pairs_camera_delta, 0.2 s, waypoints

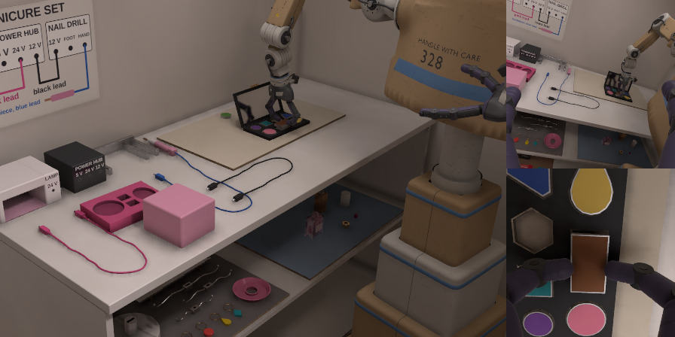R 99 -145 2128, 10 82 56, 74 32 -60, 25, tips 0 -23 130, 0 19 131. L 375 -150 1276, -70 -27 66, 65 -62 43, 126, tips 0 75 146, 0 -74 147. Base. Camera 845, 3 -89 -45

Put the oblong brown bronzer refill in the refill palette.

R: position x=+0 y=+7 z=+3 rotation rx=-0.4 ry=-0.1 rz=+0.3 grip=-15 thumb thumb_x=+0 thumb_y=+3 thumb_z=-1 index index_x=+0 index_y=-4 index_z=-2 | L: position x=+0 y=+0 z=+0 rotation rx=+0.1 ry=+0.0 rz=+0.0 | base forward=+0 left=+0 turn_left=+0.0
